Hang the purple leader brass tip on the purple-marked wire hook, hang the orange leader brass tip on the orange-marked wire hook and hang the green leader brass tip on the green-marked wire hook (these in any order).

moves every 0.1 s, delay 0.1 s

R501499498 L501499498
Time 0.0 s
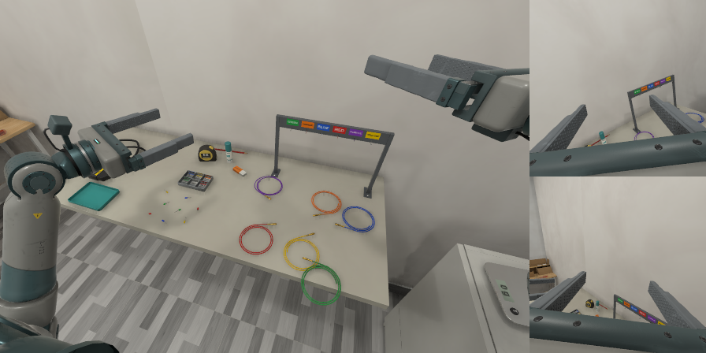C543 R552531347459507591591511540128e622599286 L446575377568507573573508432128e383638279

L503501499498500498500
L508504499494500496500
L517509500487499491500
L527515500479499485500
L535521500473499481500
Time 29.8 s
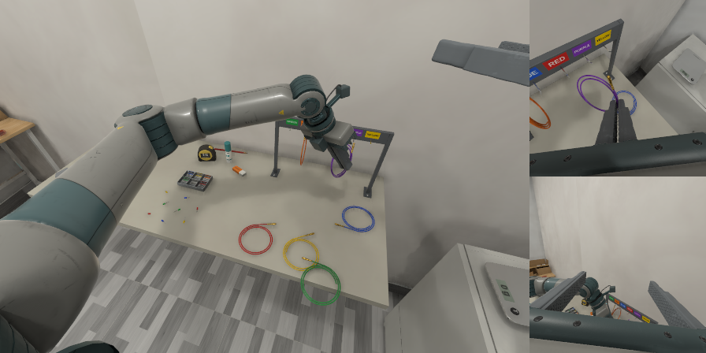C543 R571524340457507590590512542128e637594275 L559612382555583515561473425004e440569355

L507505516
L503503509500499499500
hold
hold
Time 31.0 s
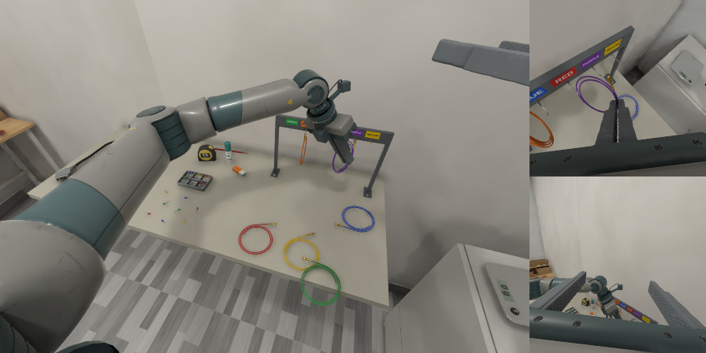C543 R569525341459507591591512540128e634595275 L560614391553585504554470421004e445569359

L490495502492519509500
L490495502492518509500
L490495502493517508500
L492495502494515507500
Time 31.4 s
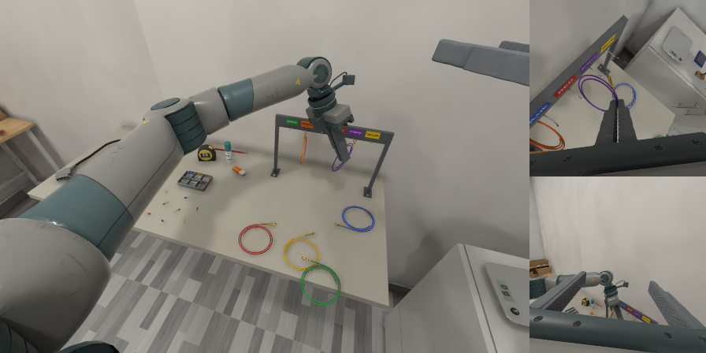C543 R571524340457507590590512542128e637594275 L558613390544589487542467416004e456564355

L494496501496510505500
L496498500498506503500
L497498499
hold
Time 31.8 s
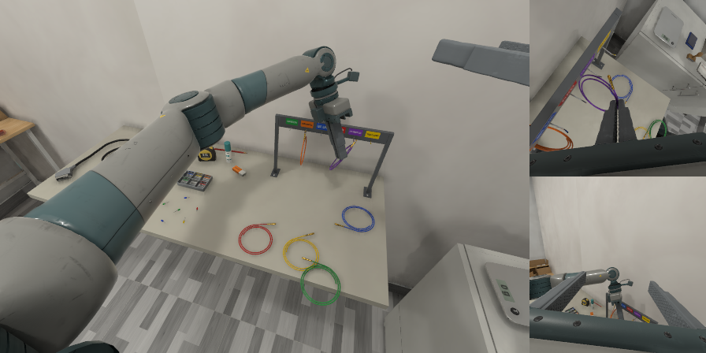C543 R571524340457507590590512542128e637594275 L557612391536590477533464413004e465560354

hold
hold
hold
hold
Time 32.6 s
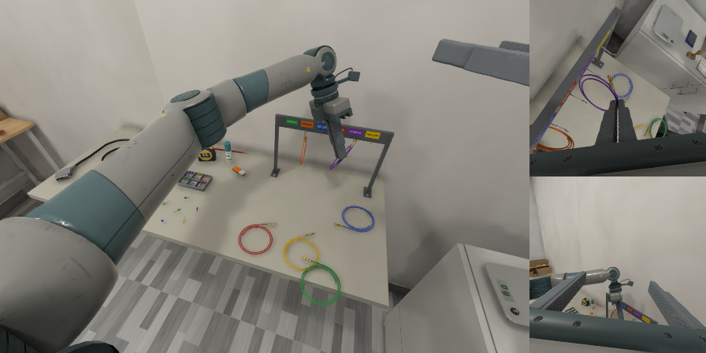C543 R571524340457507590590512542128e637594275 L556612391536590476532464412004e466560354

hold
L498500501
L497501504
L498502506
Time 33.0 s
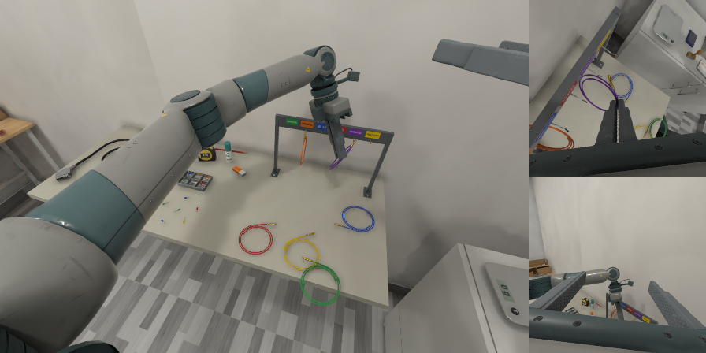C543 R571524340457507590590512542128e637594275 L556612392536590476532464412004e466560354

L499503506
L500504505
L500504505
L500504505
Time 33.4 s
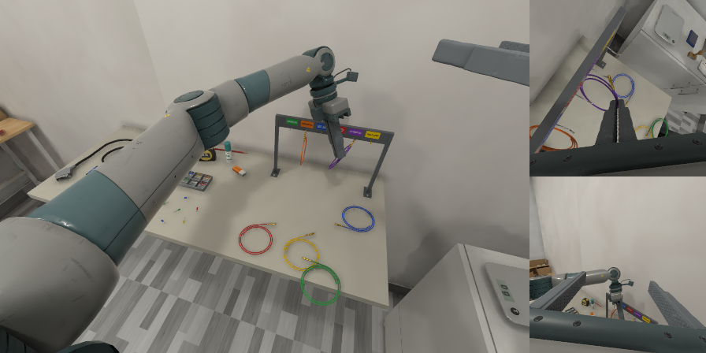C543 R571524340457507590590512542128e637594275 L556613394536590476532464412004e468560354

L501504505
L501503505
L501502504
L500500503
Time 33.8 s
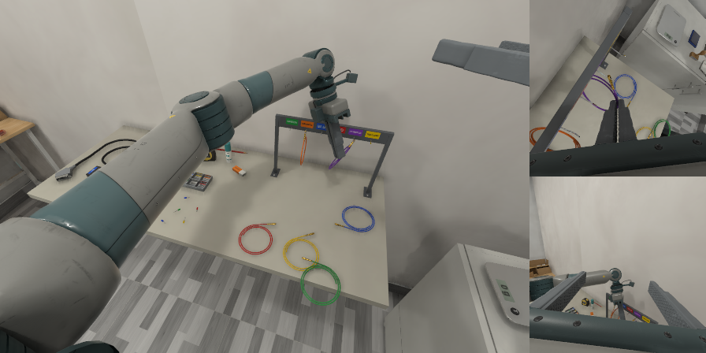C543 R571524340457507590590512542128e637594275 L557614395536590476532464412004e470561353

hold
hold
hold
hold
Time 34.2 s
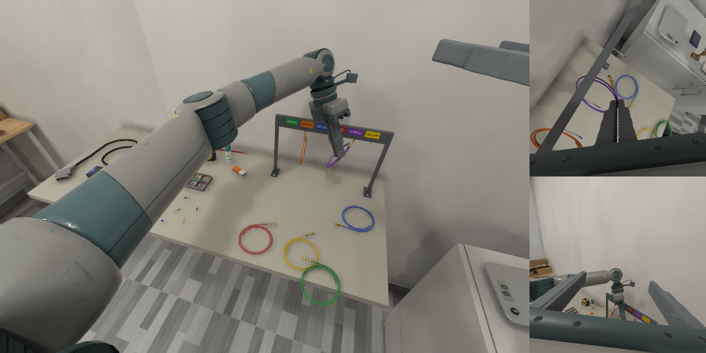C543 R571524340457507590590512542128e637594275 L557615397536590476532464412004e472560353

L498499499500500500516
hold
hold
hold
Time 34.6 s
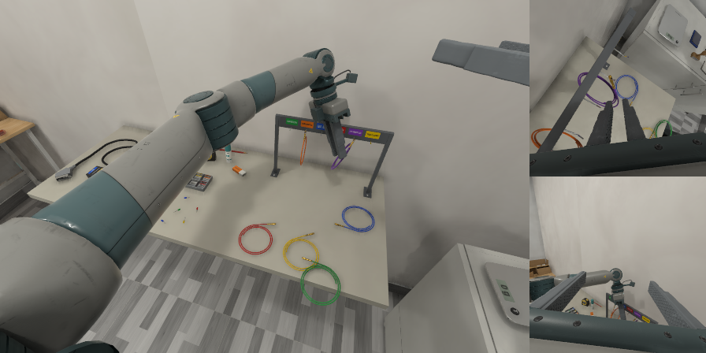C543 R571524340457507590590512542128e637594275 L557615397535590476532464412020e472560353

hold
L497497497
L496494496500500500508
L491486494
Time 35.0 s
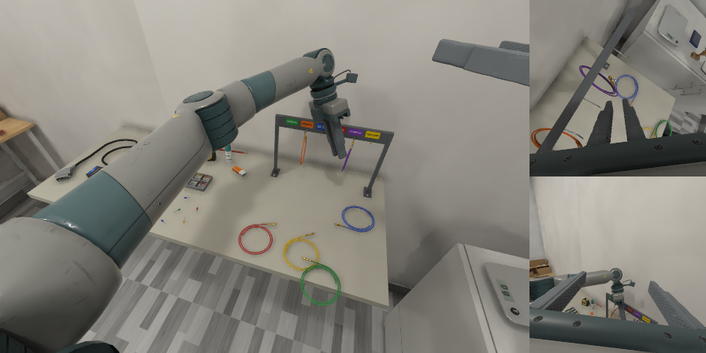C543 R571524340457507590590512542128e637594275 L557614396535590476533464412029e471560353

L486478491
L481472489
L480470488
L484475490
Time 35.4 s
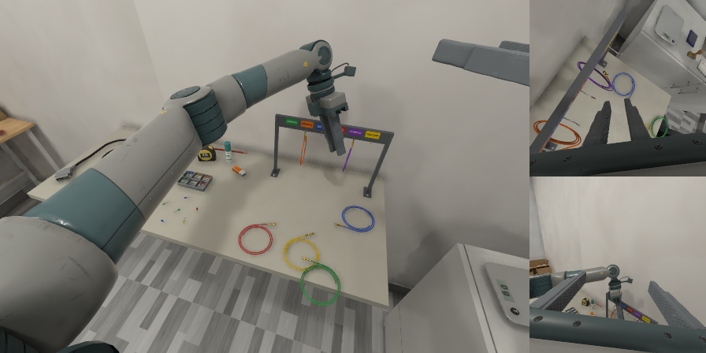C543 R571524340457507590590512542128e637594275 L552607394535591477533465412028e463558355

L490484493
hold
hold
hold
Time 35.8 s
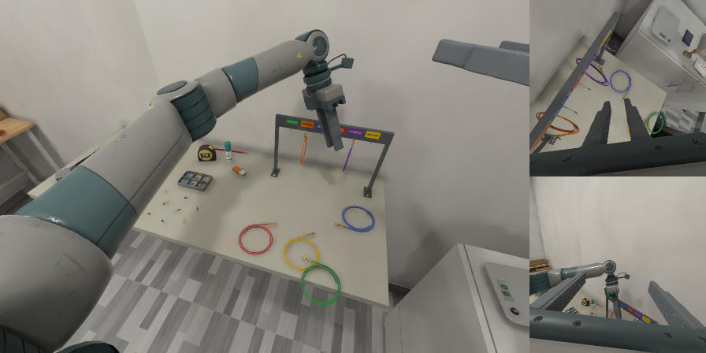C543 R569525341459507591591512540128e634595275 L550604394535591476531465412028e459557359

hold
L497502494498496501500
L497506488496491504500
L495514478492483508500
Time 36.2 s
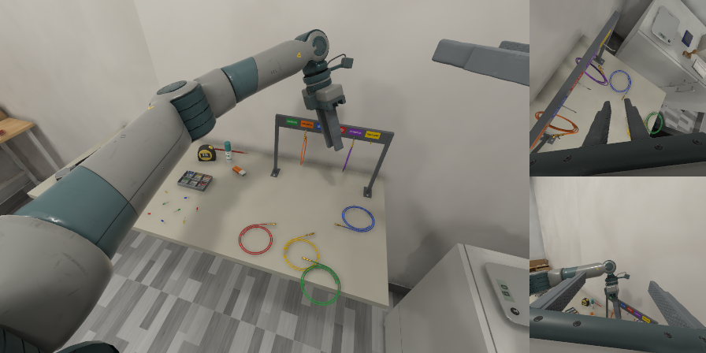C543 R571524340457507590590512542128e637594275 L550604391535591476536463414028e460557355

L494519470490476512497
L493524464488471514500
L493525461488468515500
L492526460488466514500
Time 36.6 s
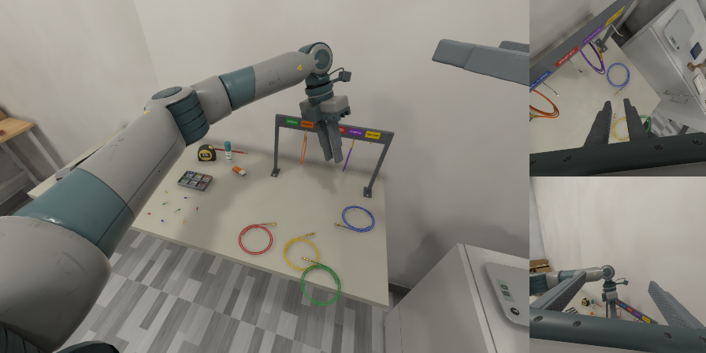C543 R571524340457507590590512542128e637594275 L549610383530592475559461429025e457559356

L493527459488465514500
L493527459489465513500
L493527459490464513500
L493527459490464512500
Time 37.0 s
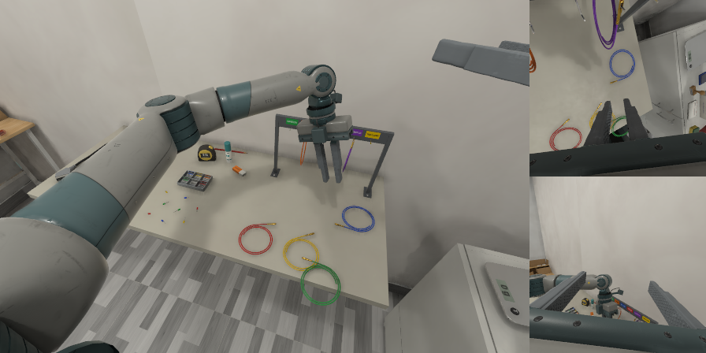C543 R571524340457507590590512542128e637594275 L547619371526593474585465461025e452564356

L493526460491463512500
L494526460491462511500
L494526460491462510500
L494527460491461509500
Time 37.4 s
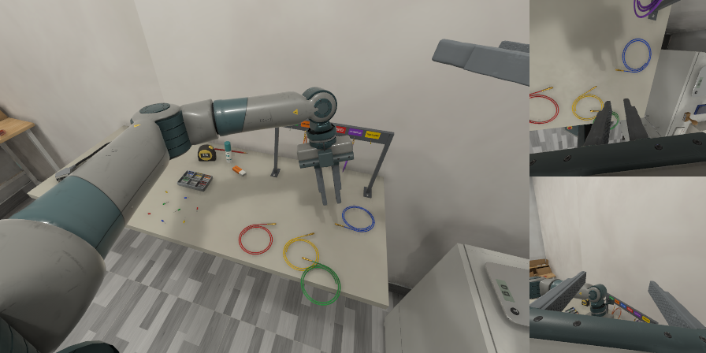C543 R571524340457507590590512542128e637594275 L546627359524594476597475502025e447568355

L494526460491461508500
L495526460491460508500
L495526461491459507500
L496526461491459506500
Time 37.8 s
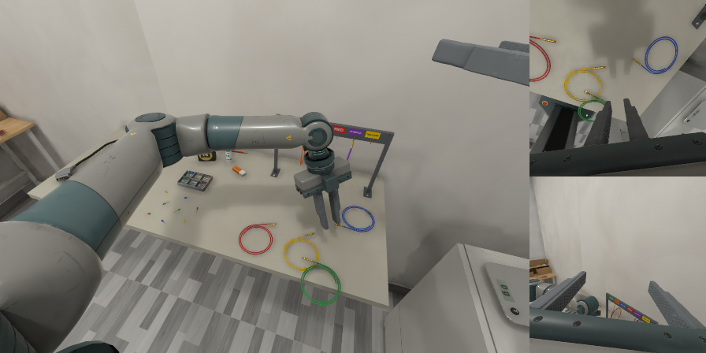C543 R571524340457507590590512542128e637594275 L545636346526594478589486544025e443572355

L496526461491459505500
L496525464491462503500
L496525468492466502500
L497527477493475502500
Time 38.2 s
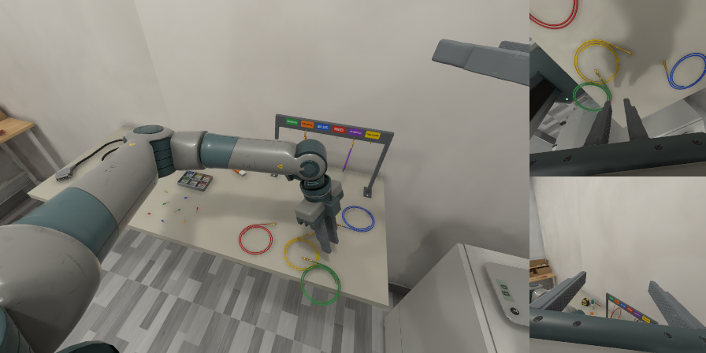C543 R571524340457507590590512542128e637594276 L544644335530593481563495578025e439579353

L498527484495484501500
L499524492
L499519496499496500500
L499512498
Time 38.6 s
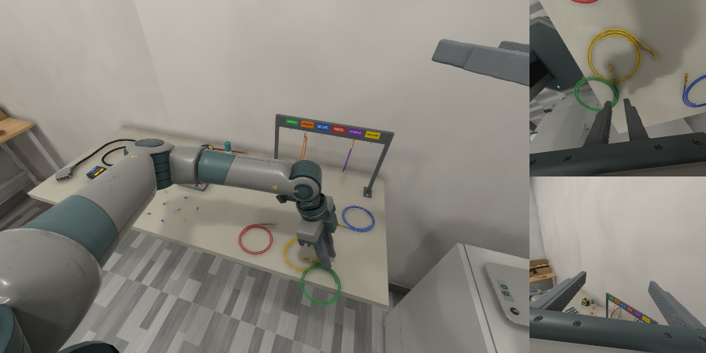C543 R570525342457507590590512542128e636595278 L543653333533593482547500588025e436587353

hold
hold
hold
hold
L501503499500499500500
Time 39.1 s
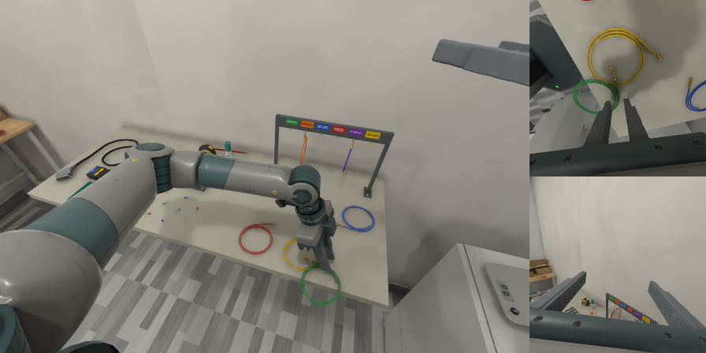C543 R570527340459507591591512540128e635597275 L542658331532593482548500588025e436591353

L502506498500498500500
L503510497e504503499
L502512497500498500500e503505498
L501513498500498500500
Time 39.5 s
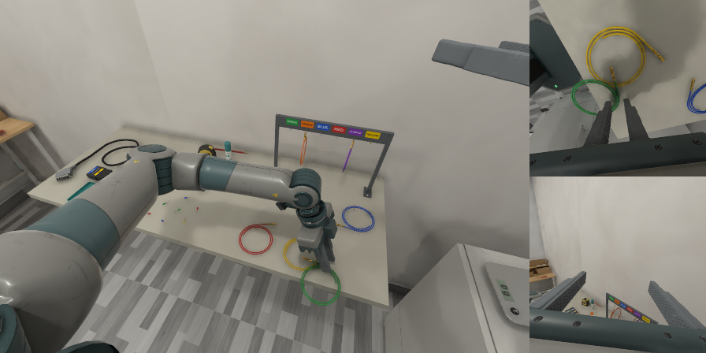C543 R570525342457507590590512542128e636595278 L543658332533593483545501589025e437590352

L500512499
L499509499
L499506499
hold
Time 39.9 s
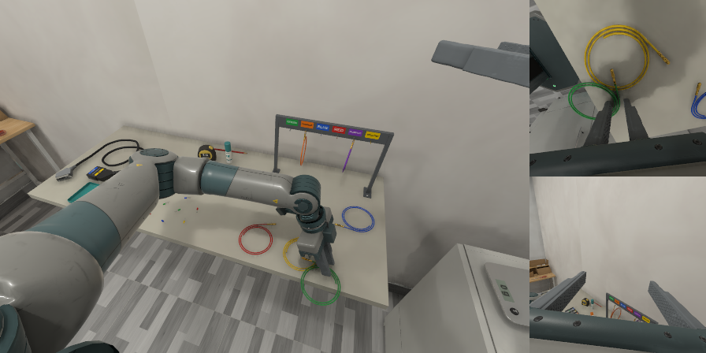C543 R570525339458507590590512541128e636595274 L543662329533593483544501590025e437592349

hold
hold
L499501500500500500475
hold
L499501499
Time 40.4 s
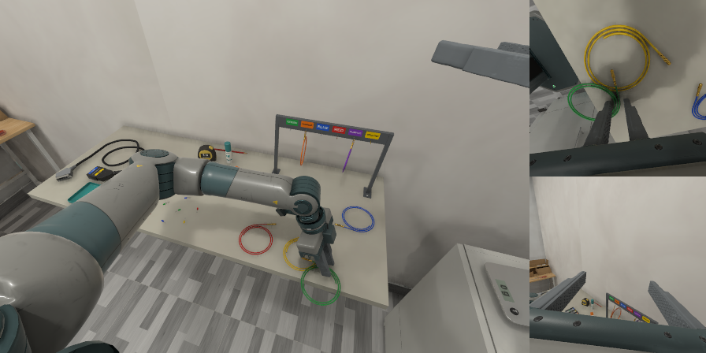C543 R570525340459507591591512540128e635595274 L543662330533593483545500589004e437592351

hold
hold
L499500498500500500500
hold
hold
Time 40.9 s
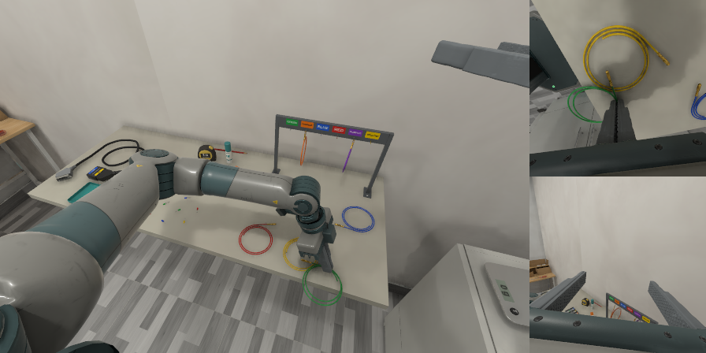C543 R570525340459507591591512540128e635595274 L543662330533593483545500589002e437592351

L499500498500500500509
L499496498
L499490499500500500509
L499479499
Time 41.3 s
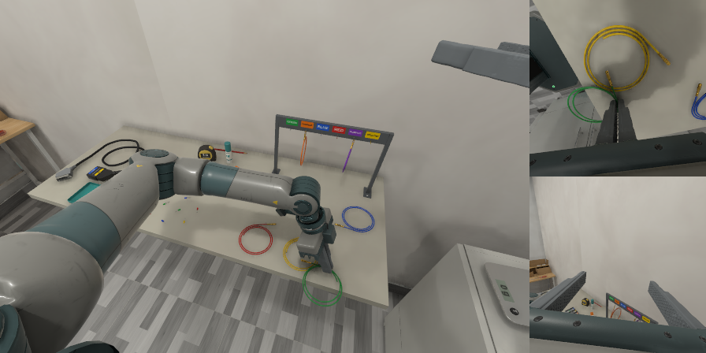C543 R570525340459507591591512540128e635595274 L543662330533593483545500589004e437592351

L499468500
L500458499
L500450499e502470510
L500444499
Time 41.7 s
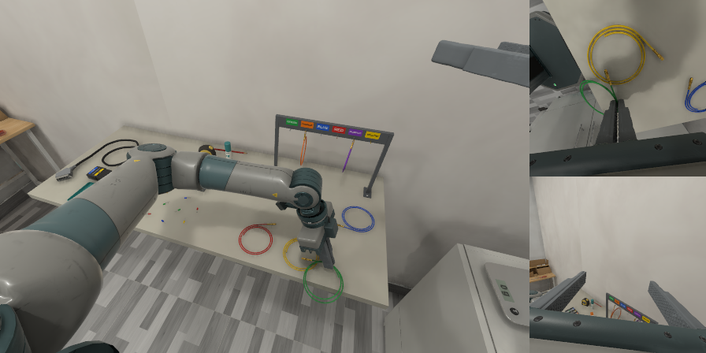C542 R568525337459507591591512540128e634595271 L542653327533593483545500590004e436586350

L500441499
L499445499
L499454498
L499469498
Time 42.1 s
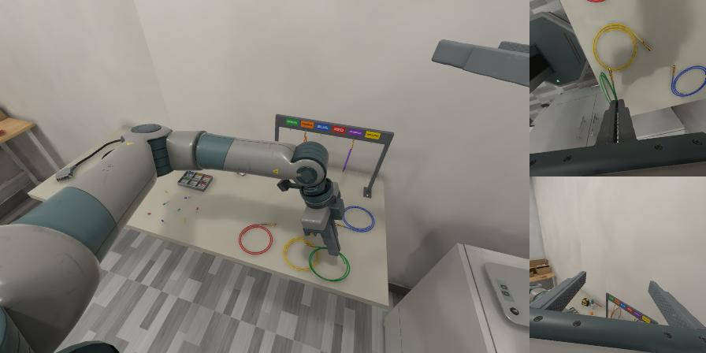C542 R568525337459507591591512540128e634595271 L542635327533593484545500590004e436576353

L499483498
hold
hold
hold
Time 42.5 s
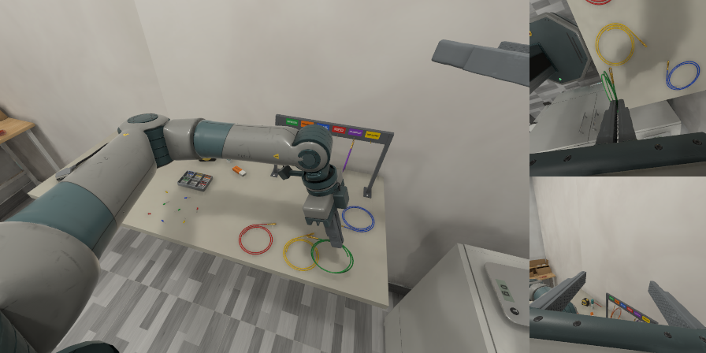C543 R570525339458507590590512541128e636595274 L543629329533593484544500590004e438573354

hold
hold
hold
hold
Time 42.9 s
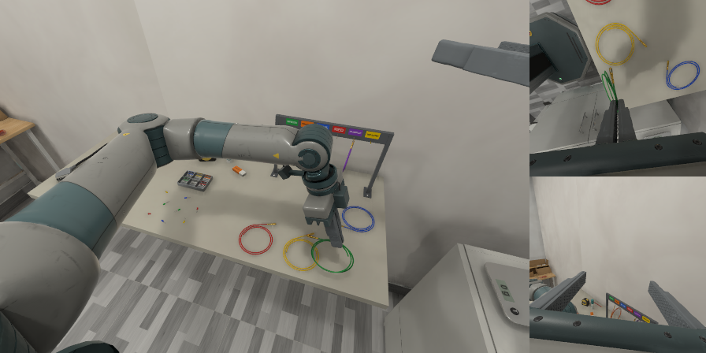C542 R568525337459507591591512540128e634595271 L542630327533593483545500589004e437573353

hold
hold
hold
hold
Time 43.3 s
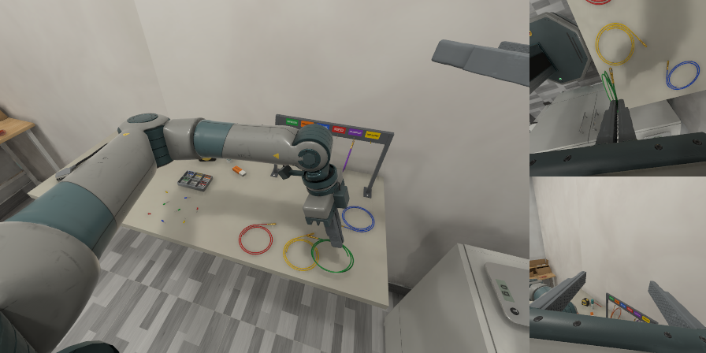C542 R568525337459507591591512540128e634595271 L542630327533593483545500589004e437573353

L496498504501504501500
L492497510502509504500
L485495519505517507500
L480493527507523510500
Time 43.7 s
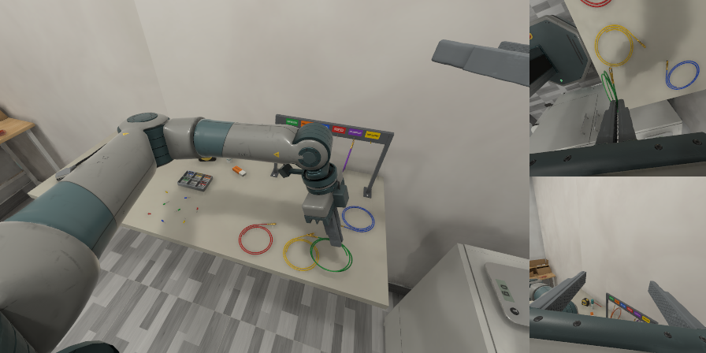C543 R570525339458507590590512541128e636595274 L543629330532593483547500588004e438572354

L476491533509528511500
L473491537511531512500
L473490538512532511500
L473490539513532510500
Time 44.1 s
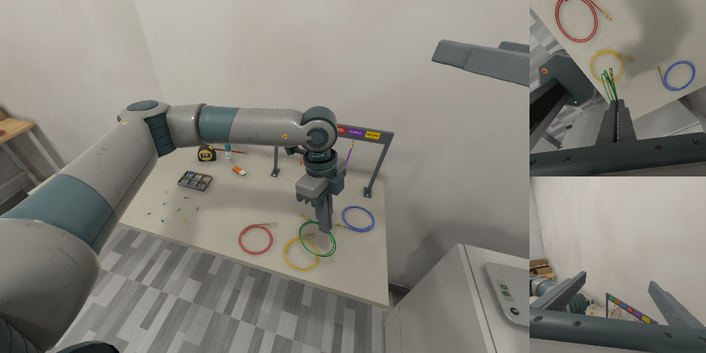C542 R569525337459507591591512540128e634595271 L535627337517597484570500572004e439566354

L474490540514532509500
L474490541515532508500
L475490541515532507500
L476489541516532506500
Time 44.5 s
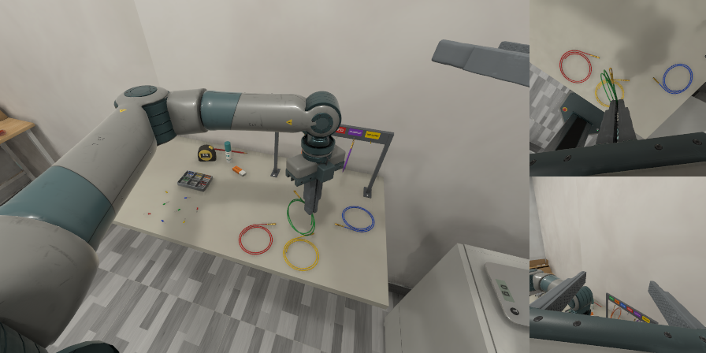C542 R568525337459507591591512540128e634595271 L527625350503600495590499543003e440559355

L476489541516532504500
L477489542516532503500e479485499
L478489542516532501500e472487498
L479489542517532500500e467489496
